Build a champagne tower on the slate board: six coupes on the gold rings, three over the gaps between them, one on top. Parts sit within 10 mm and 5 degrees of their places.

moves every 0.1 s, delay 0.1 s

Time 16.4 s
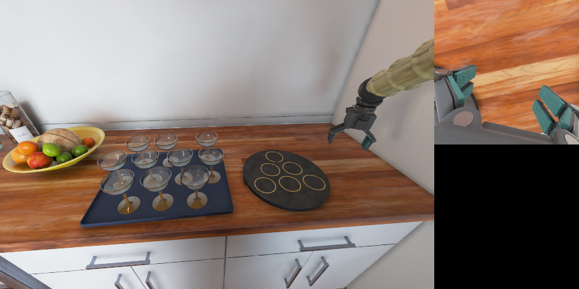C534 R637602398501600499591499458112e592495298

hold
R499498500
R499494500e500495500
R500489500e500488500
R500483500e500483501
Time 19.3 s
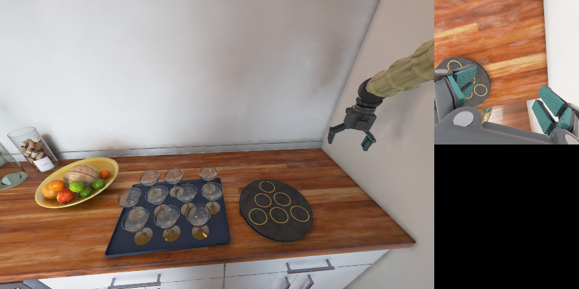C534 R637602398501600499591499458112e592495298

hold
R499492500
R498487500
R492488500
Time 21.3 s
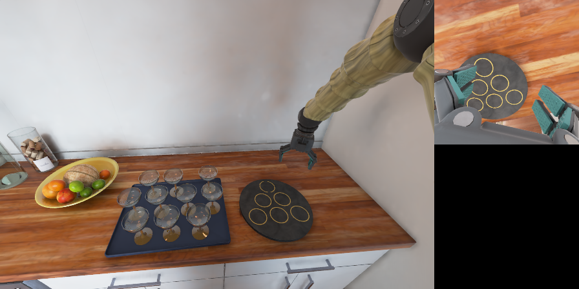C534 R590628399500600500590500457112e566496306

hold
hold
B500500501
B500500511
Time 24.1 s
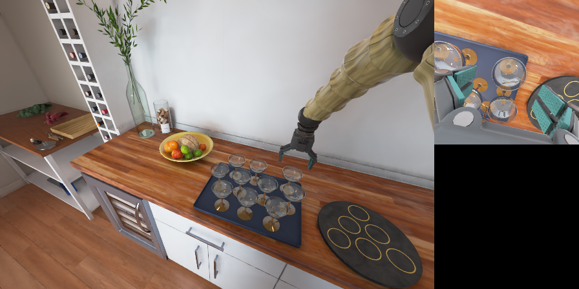C534 R590627399500600500590500457112e566496306

hold
R502508500
R505519502
R506531502
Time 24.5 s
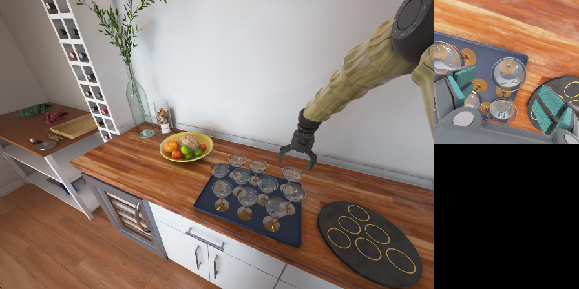C534 R591630399500600500590500457112e567497307

R504537502500501500500
R502535501
R500530500
R500521499
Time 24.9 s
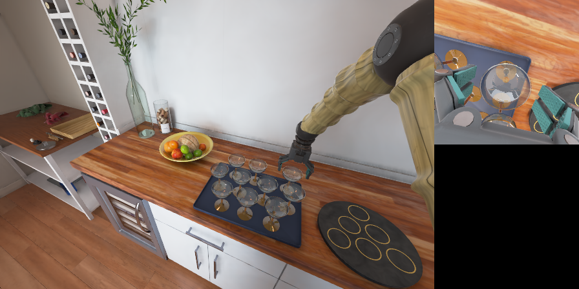C534 R592644400500600500590500457112e570505313

R500513500
R499505500
hold
hold
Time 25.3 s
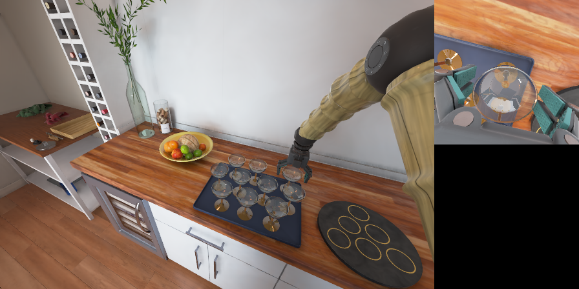C534 R592650400500600500590500457112e570509315

R500499500500500500473
hold
R500500500
hold
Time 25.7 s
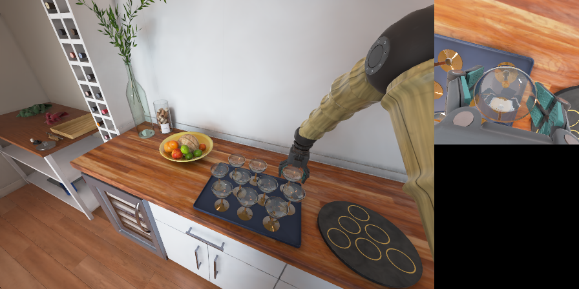C534 R592649400500600500590500457089e570508315

hold
hold
R500494500500500500490
R500485500500500500490
R500471500500500500490
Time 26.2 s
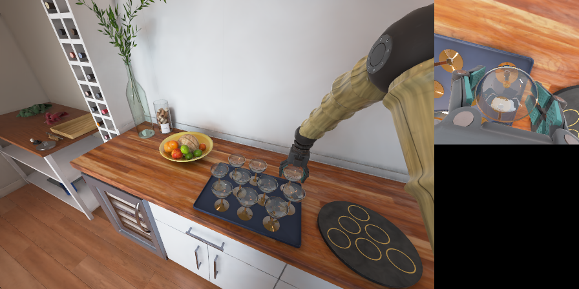C534 R592648400500600500590500457088e570508315

R499459499
R499451499
R500447499
R504448496
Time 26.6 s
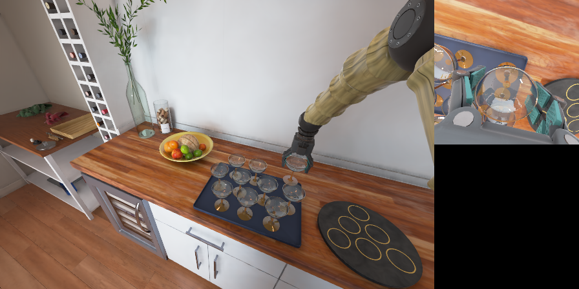C534 R592627400500600500590500457088e568496306

R508452491
R514463483
R521474475
R528489468
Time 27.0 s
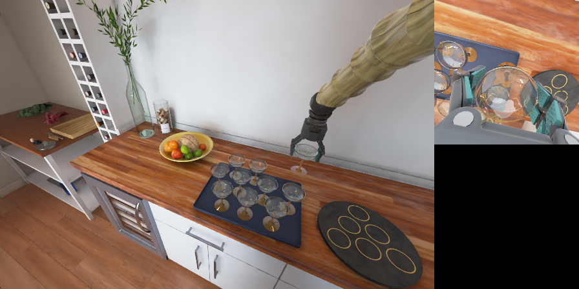C534 R598610393500600500590500457088e570486296

R531501464
R533509461
R534510460
R534511460
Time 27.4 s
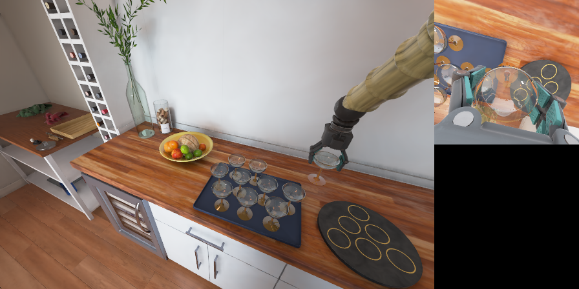C534 R612613376500600500590500457088e579481287

R534510460
R534510461
R533510461
R533511461
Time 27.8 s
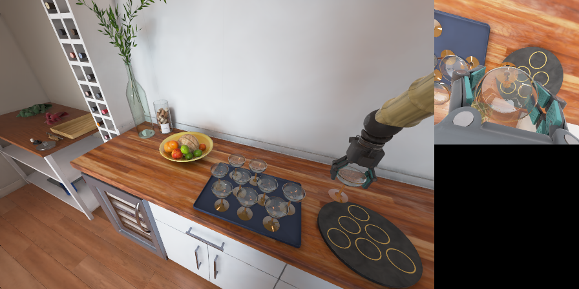C534 R625617361499600500590501457088e587478281

R534510460
R534510460
R534510460
R533511461500500499500
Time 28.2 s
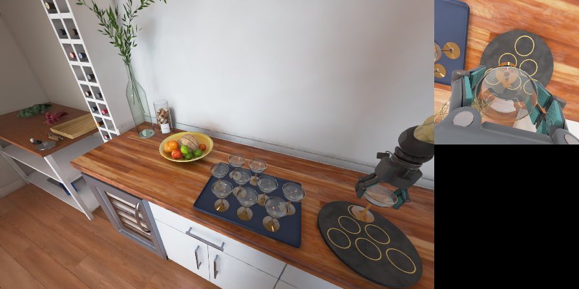C534 R640622343499600500590501457088e598477272

R533511461
R533510461
R532510462
R528511467
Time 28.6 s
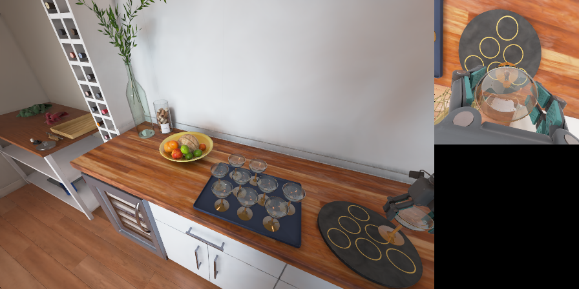C534 R655627326500600500590500457088e609477263

R523512473
R514511483
R506510492
R501505497
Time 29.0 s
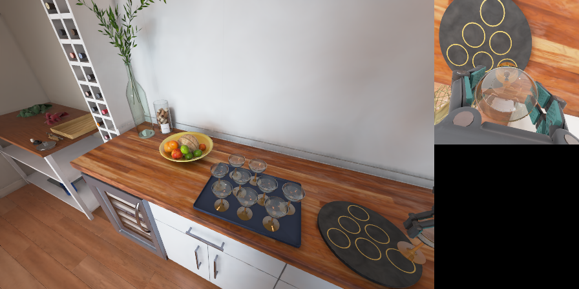C534 R663632316500600500590500457088e617479257

R500501500
hold
hold
R499508500
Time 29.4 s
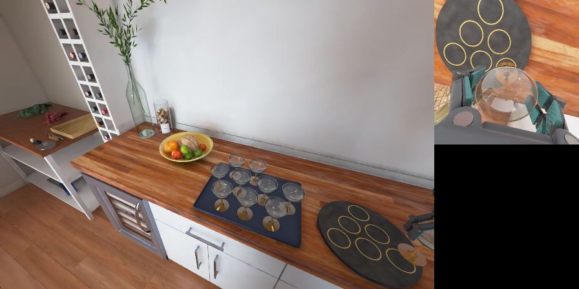C534 R664633316500600500590500457088e618480258

R499518501
R500526501
R500527501
R499521500
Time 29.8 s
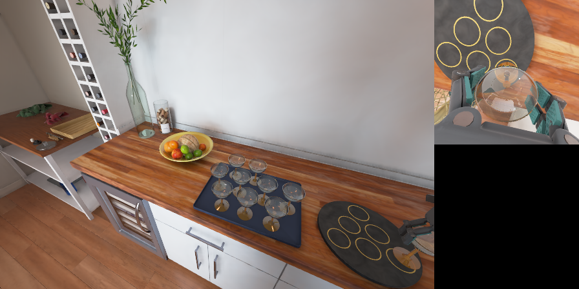C534 R664642316500600500590500457088e620484262

R499511500
R499504500
R499502500500500500524
R499503500
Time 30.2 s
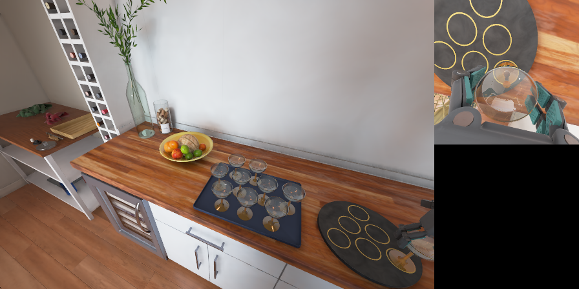C534 R664647316500600500590500457091e623488265

hold
hold
hold
hold
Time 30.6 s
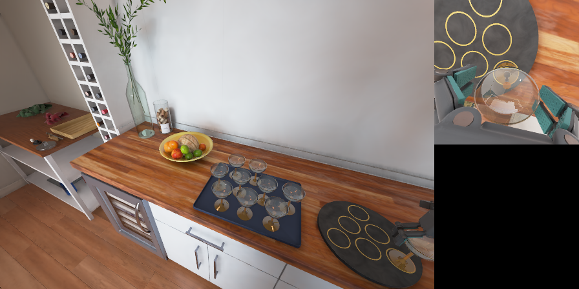C534 R664647316500600500590500457112e623488265

hold
hold
R500491500
R498482500
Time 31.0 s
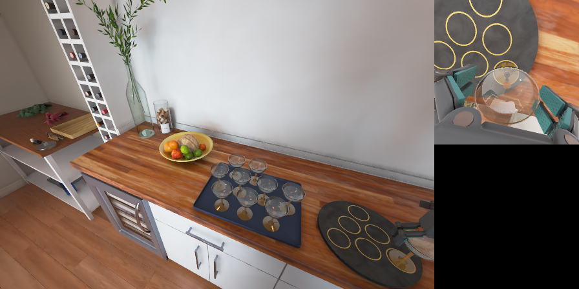C534 R664647316500600500590500457112e623488265

R492472504
R484467509500502500500
R472472519500507500500
R461483527499511500500
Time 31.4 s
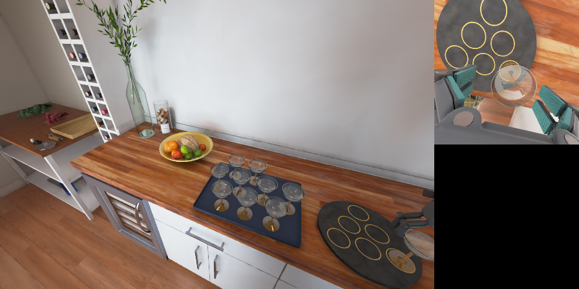C534 R659635319500600500589500454112e617482262

R456493530499513500500
R453498532500514500500
R454500531500515501500
R453500531500515501500
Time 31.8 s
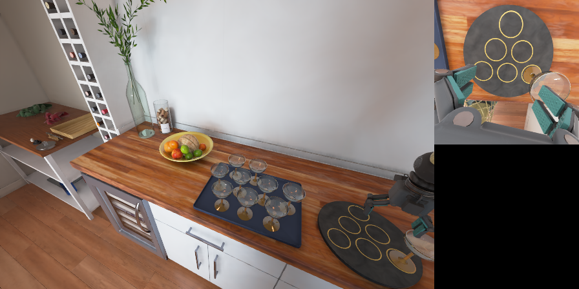C534 R640632332501600500578499437112e600478272

R454501531500514501500
R454501531500514500500
R453501531500514500500
R453501531501514501500
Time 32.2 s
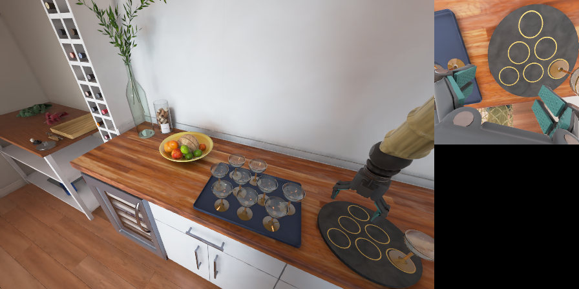C534 R620632346501600499562499422112e581479284

R454500531501514501500
R455500531500514501500
R454501531500514500500e465508515
R455501530500513500500e480506509
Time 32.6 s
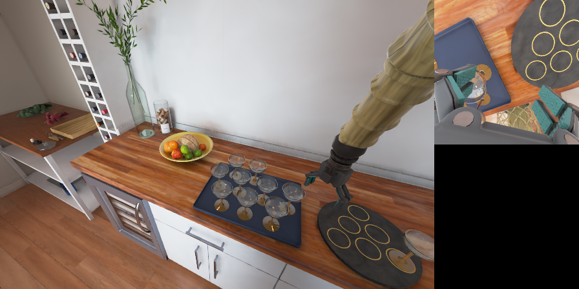C534 R600633359500600499544499410112e563482293

R461502526501511501500e494505506
R470504521501509501500e501505505
R481507514e503506506
R490509507500502501500
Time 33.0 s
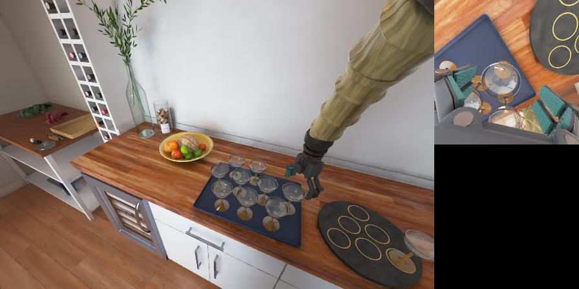C534 R584635371500600499529499404112e556486297

R495506503
R499502500501500500500
hold
hold
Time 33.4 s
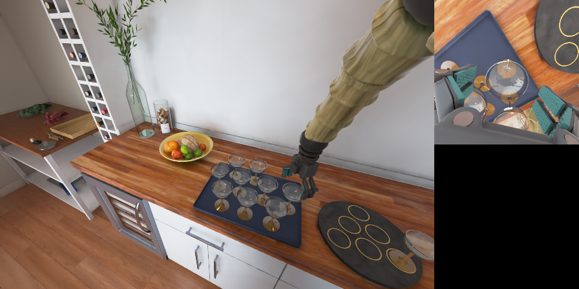C534 R583637371500600500528500404112e556487298

R500507500
R499516500
R499523500
R500525500
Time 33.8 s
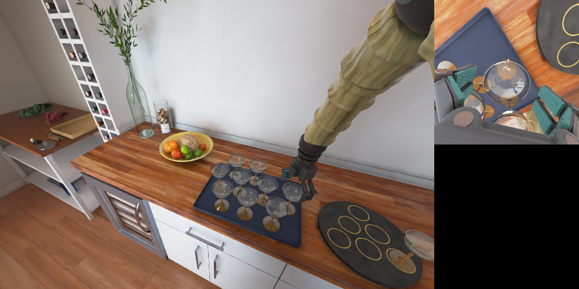C534 R582641371500600500528500404112e557488300

R500520500
R499513500
R499505500
hold
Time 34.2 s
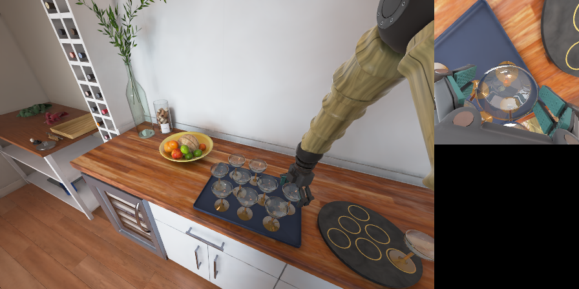C534 R582649371500600500528500404112e558493305

hold
R500500500500500500473
hold
hold
hold
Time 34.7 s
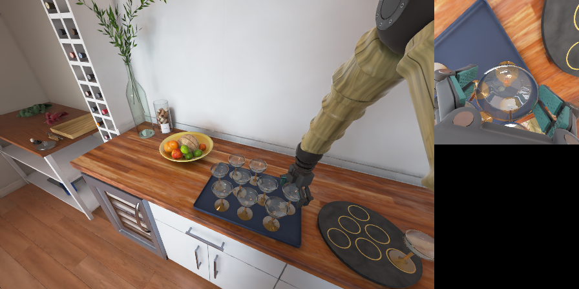C534 R582649371500600500528500404090e558493305

hold
R500500500
R500500500500500500496
hold
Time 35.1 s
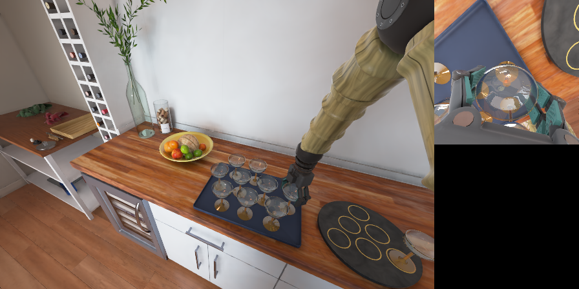C534 R582649371500600500528500404088e558493305

hold
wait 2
R500493500500500500490
R501486500
R504475498
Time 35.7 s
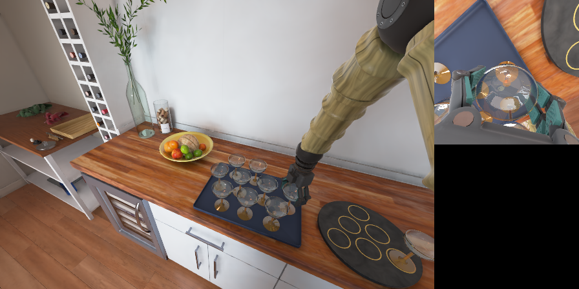C534 R582648371500600500528500404087e558493304

R510468495500499500500
R523469490500494500500
R535476486500489500500
R543486483500486500500
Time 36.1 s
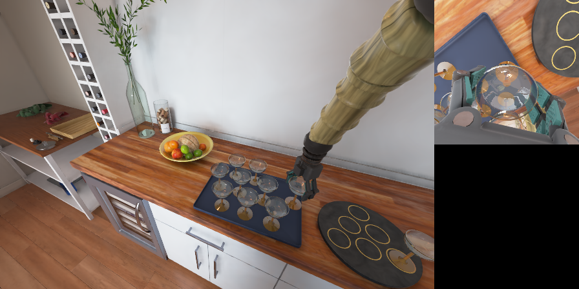C534 R588636369500600500532500405087e561486297

R547492482500485500500
R547495482500485500500
R547496482500485499500
R547497481500485499500
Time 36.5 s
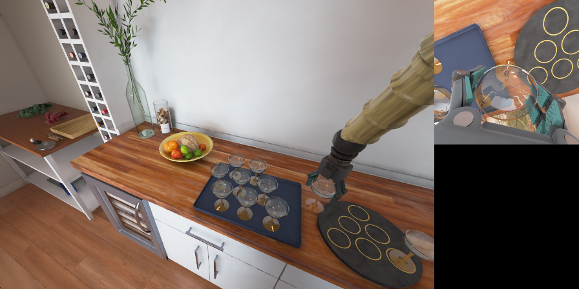C534 R607632361499600500552501415087e578482289

R547497481500485500500
R548496481500485500500
R547496481500485499500
R547496482500485499500
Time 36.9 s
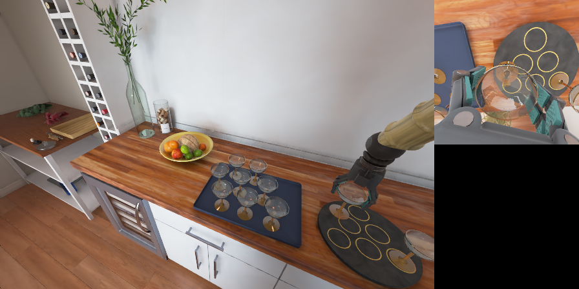C534 R628631353499600500570501429087e596482280

R547497482500485499500e540505476
R546499481500485499500
R545501482500485499500
R537506485500488500500
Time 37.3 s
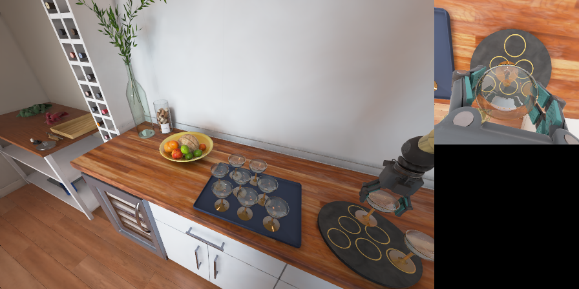C534 R649630345500600500585500447087e614484270

R528511489500491500500
R516513494500495499500
R505512498500498499500
R500506499
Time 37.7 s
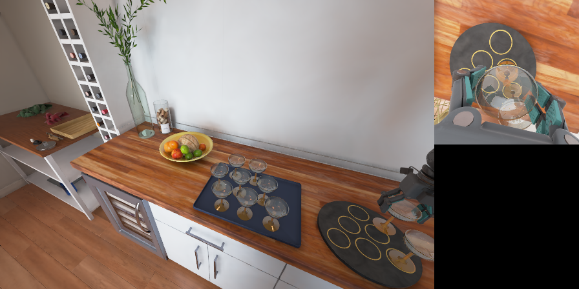C534 R662635340500600500592500460087e624490266

R498501500
R499499500
hold
R500500500
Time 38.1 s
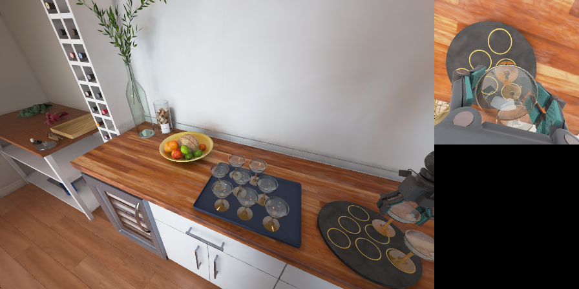C534 R662636339500600500592500460087e625490267

R498506500
R497512499
R497518499
R498520500
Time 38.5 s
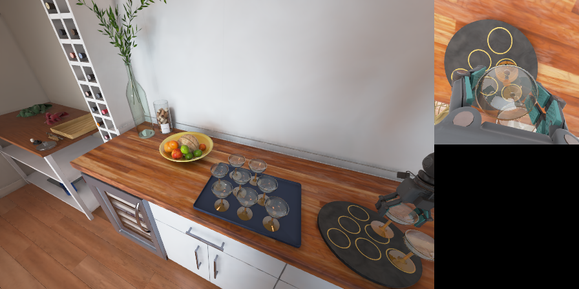C534 R661639339500600500592500460087e625491268

R499516500
R500509500
R499505499
R499503499500500500525
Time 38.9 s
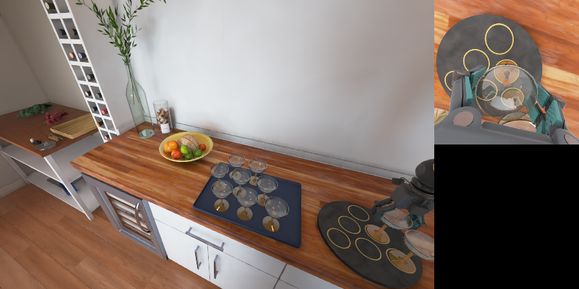C534 R661646339500600500592500460087e627495271

hold
R500502500
hold
hold
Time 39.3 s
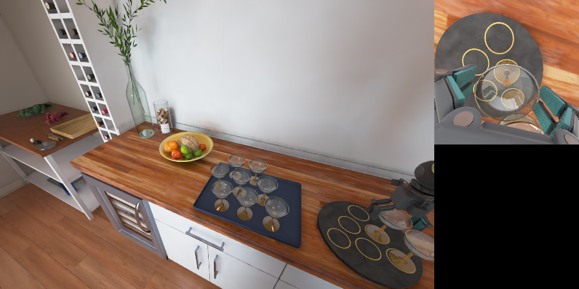C534 R661647339500600500592500460112e627496272

hold
hold
R499492500
R498484500
